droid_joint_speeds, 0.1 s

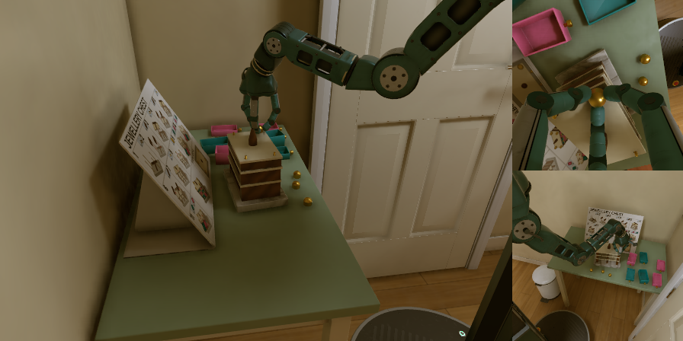R joints 3 28 81 -13 -70 -160, 593 -54 953, 0 0 -100, -92 39 0, 18, tips 0 -18 152, 15 8 152, -15 8 152. Torso joints 787. Base. Camera 254 797 1331, 33 -81 -49, -93 -37 -1

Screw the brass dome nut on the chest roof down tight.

[-0.16, 0.08, -0.11, -0.77, -0.26, 1.19, 0.99, 0.000, 0.000, 0.000, 0.000, 0.000, 0.000, 0.000, 0.000, 0.000, 0.000, 0.000, 0.000, 0.00]
